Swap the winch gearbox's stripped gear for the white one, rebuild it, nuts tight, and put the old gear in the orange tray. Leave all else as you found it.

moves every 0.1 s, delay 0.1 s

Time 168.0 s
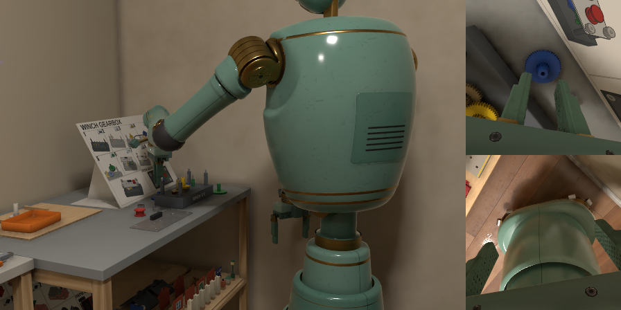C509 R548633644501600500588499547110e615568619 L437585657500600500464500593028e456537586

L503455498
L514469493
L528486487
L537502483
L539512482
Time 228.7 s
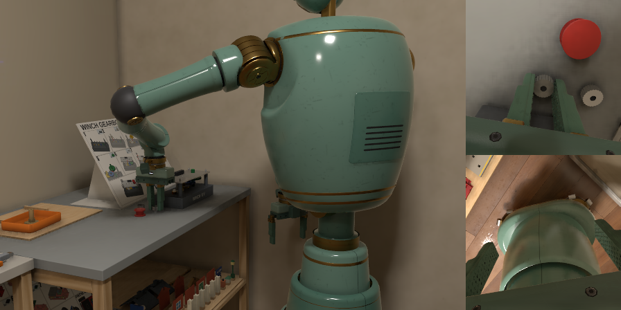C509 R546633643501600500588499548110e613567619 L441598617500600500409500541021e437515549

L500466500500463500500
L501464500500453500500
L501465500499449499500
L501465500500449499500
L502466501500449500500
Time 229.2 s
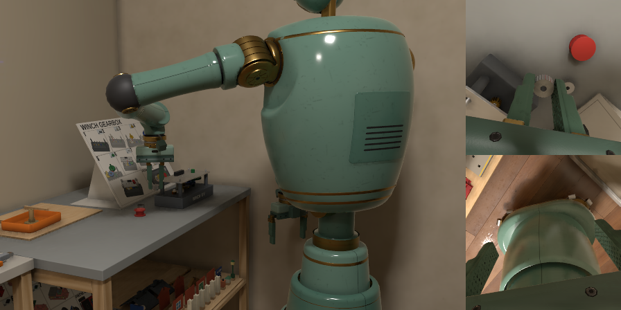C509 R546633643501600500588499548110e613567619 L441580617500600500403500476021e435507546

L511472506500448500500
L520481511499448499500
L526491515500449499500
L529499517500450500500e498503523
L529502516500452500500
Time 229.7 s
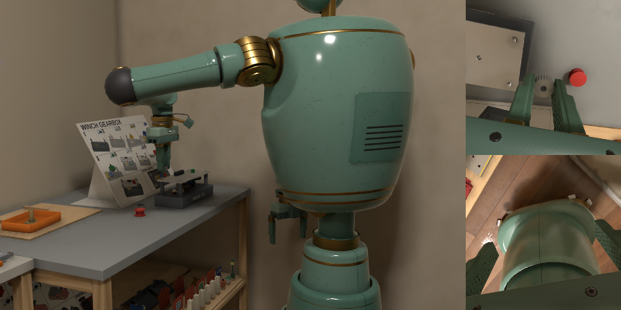C509 R546633643501600500588499548110e613567619 L448568621500600500464500407021e434504550

L525501515500458500500
L515501509500475499500
L505500502501491499500
L501500499
hold
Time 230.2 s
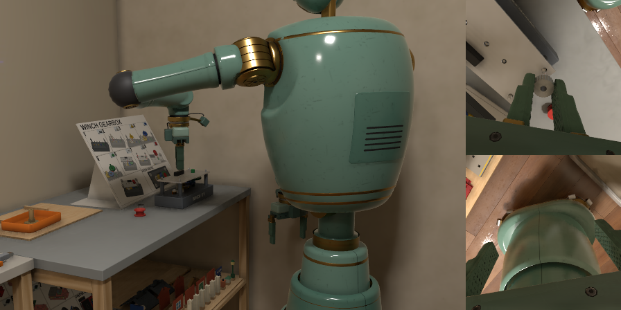C509 R546633643501600500588499548110e613568619 L458568627500600500522500403021e434506559

L501501500500499500500
L500509500500491500500
L500517500500485500500
L500516499500488500500
L500510500
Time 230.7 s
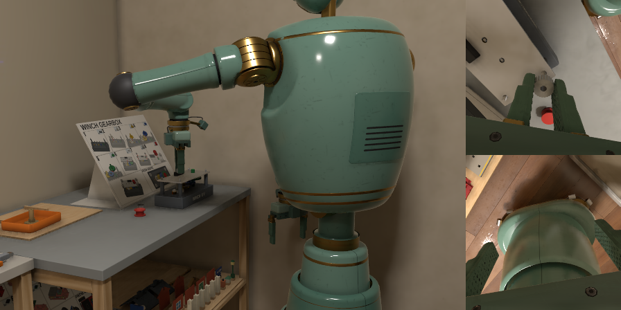C509 R546633643501600500588499548110e613568619 L458573627500600500536500407021e435508559

L500507500
L500505500500504501500
L500502500500525501500
L501500500500547500500
L501500500500557500500
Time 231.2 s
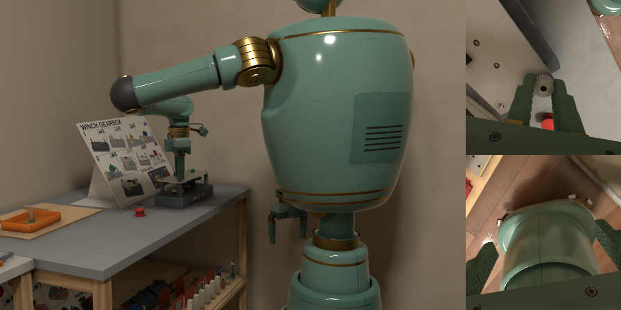C509 R546633643501600500588499548110e613568619 L458577627500600500513500401021e435510559

L501500500500559500500
L501500500500560500500
L501500500500559500500
L501500500500559500500
L501500500500560500500
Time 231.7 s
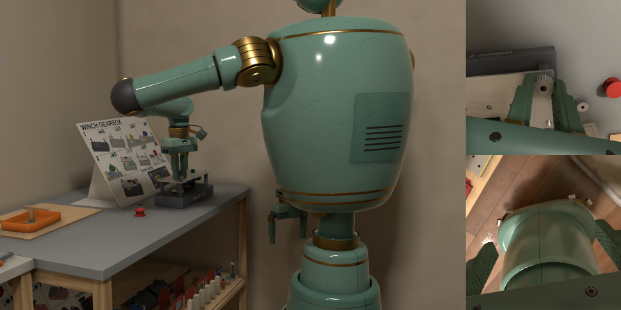C509 R546633643501600500588499548110e613568619 L458577627500600500424500435021e435511559

L501500500500560500500
L501500500500559500500
L501500500500559500500
L501500500500559500500
L501500500500559500500
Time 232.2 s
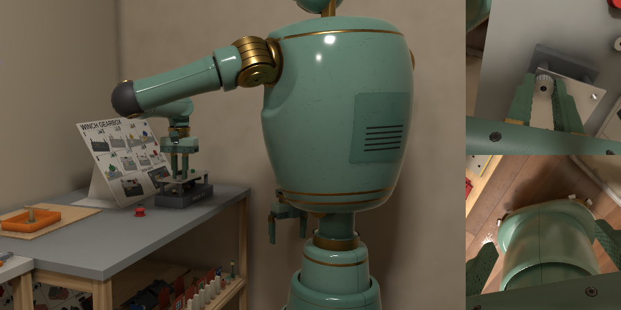C509 R546633643501600500588499548110e613568619 L459577627500600500414500550021e436513559

L501500500500559500500
L500500500500560500500
L500500500500560500500
L500500500500559501500
L500500500500559500500
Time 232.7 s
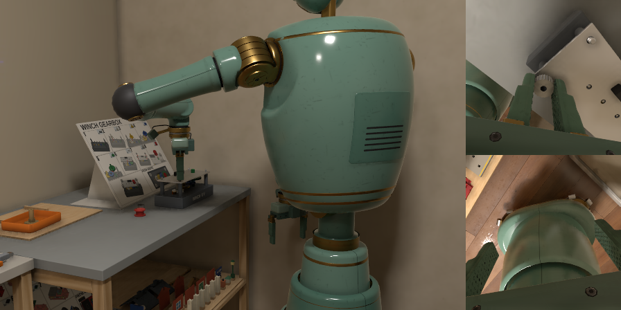C509 R546633643501600500588499548110e613568619 L459577627500600500497500600021e436514558

L500500500500559500500
L500500500501559500500
L500500500500560500500
L500500500500560500500
L500500500500559500500
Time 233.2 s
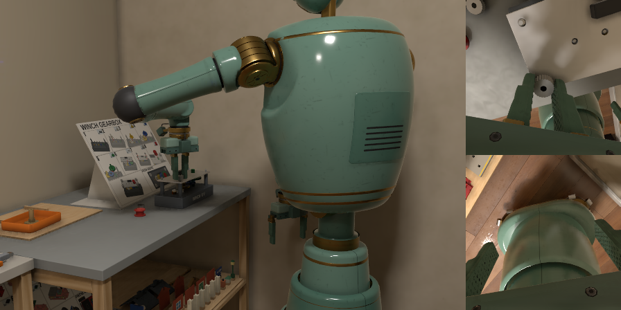C509 R546633643501600500588499548110e613568619 L459577627500600500593500536021e437516558

L500500500500559500500
L500500501500559500500
L500500501500555500513
L500500500500535500500
L500500500
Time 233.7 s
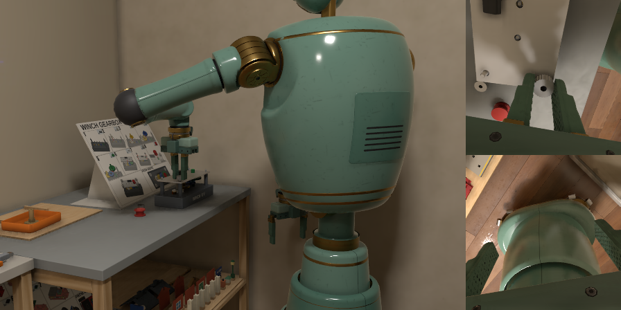C509 R546633643501600501588499548110e613568619 L458577627500600500582500443029e437517558

hold
hold
L500499500500500500500
hold
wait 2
L501500500500475500500
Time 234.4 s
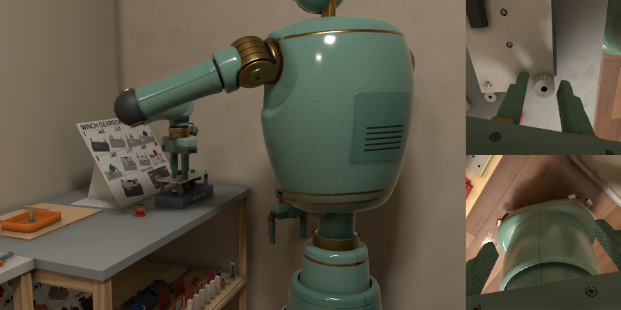C509 R546633643501600500588499548110e613568619 L458577627500600500575500434034e437517558

L501500500501450500500
L500500499501441500500
L500500499500441500500
L501500500500441500500
L501500500500441500500
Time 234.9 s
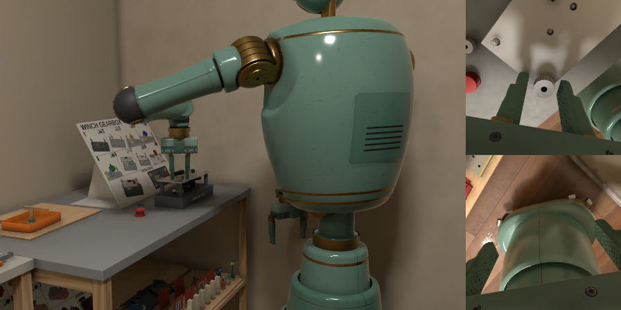C509 R546633643501600500588499548110e613568619 L458577627500600500598500520034e437516558

L500500500500440500500
L500500500500440500500
L501500499500441500500
L501500499500441500500
L500499500500441500500
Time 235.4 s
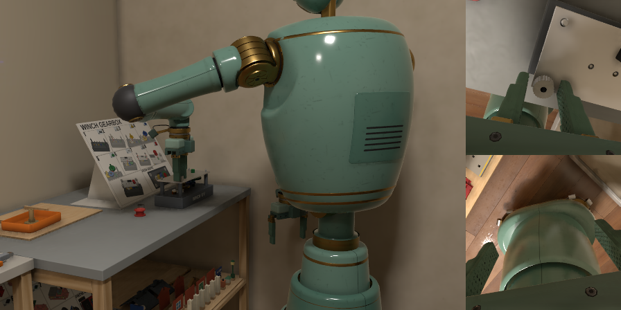C509 R546633643501600500588499548110e613568619 L459577627500600500524500597034e436514558

L500499500500441500500
L500500500500441500500
L500500500500440500500
L500499500500440500500
L500499500500441500500
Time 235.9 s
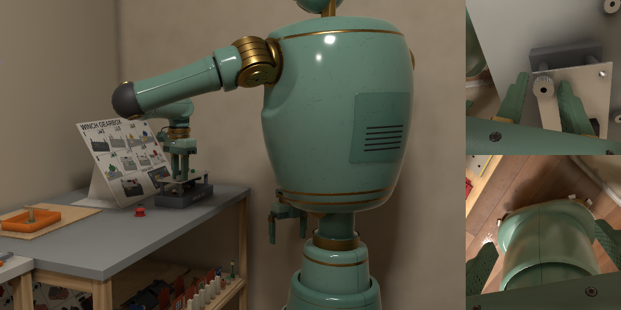C509 R546633643501600500588499548110e613568619 L458577627500600500423500564034e436513559

L500500499500441500500
L500500499500441500500
L501499500500441500500
L501499500500440500500
L501500500500440500500
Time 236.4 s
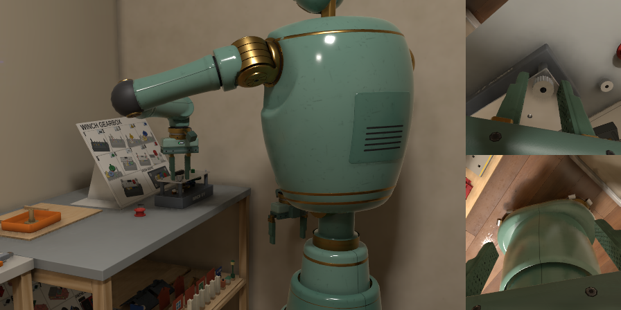C509 R546633643501600500588499548110e613568619 L459577627500600500409499459034e435511559

L500500500501445500466
L500500500501466500500
L500499500500488500500
hold
L500499500500504500500
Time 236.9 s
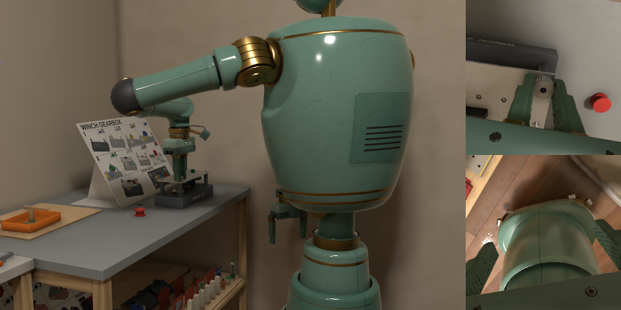C509 R546633643501600500588499548110e613568619 L458577627500600500452500412021e435511559

L500499500500525500500
L500499500500548500500
L500499500500558500500
L500499500500559500500
L500499500500559500500
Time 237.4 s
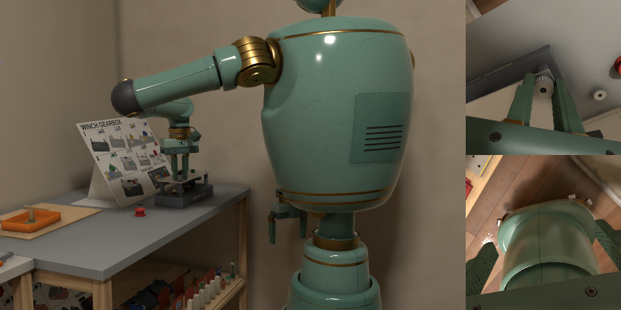C509 R546633643501600500588499548110e613568619 L458577627500600500407500464021e435511559

L500499500500559500500
L501499500500559500500
L501499500500559500500
L501499500500560500500
L501499500500560500500
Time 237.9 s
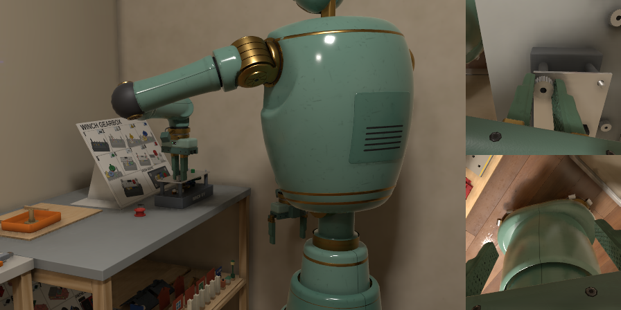C509 R546633643501600500588499548110e613568619 L458577627500600500426500568021e436513558

L501499500500560500500
L501499500500559500500
L501499500500559500500
L501499500500559500500
L501499500500559500500
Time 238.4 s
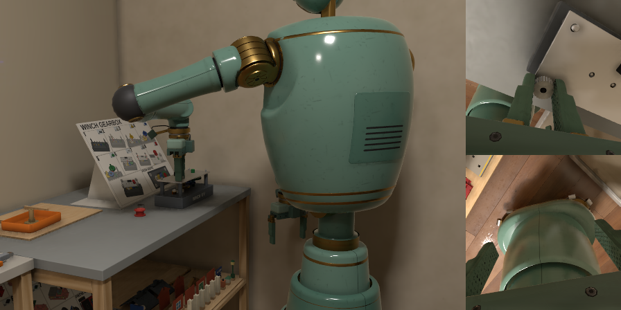C509 R546633643501600500588499548110e613568619 L458577627500600500540500592021e436515558

L501500500500560500500
L501500500500560500500
L501500500500559500500
L500500499500559500500
L500500499500560500500
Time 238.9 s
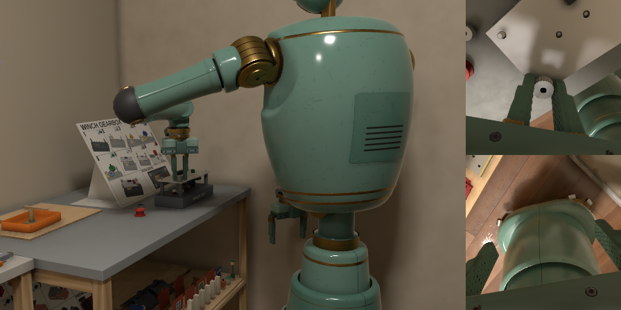C509 R546633643501600500588499548110e613568619 L458577627500600500599500515021e437516558

L500500500500560500500
L500500500500555500513
L500500500500534500500
L500499500500512500500
hold
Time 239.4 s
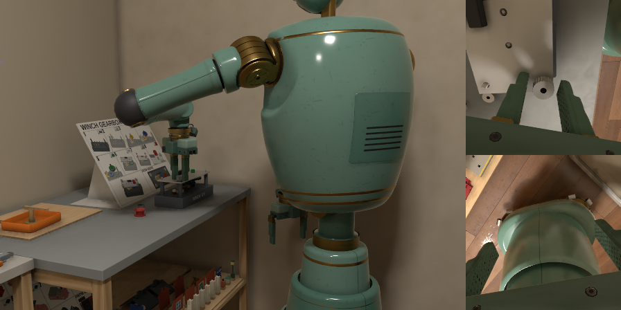C509 R546633643501600500588499548110e613568619 L459578627500600500576500434034e437517558

L500499499
hold
hold
hold
L500500500500475500500
L500500500500450500500
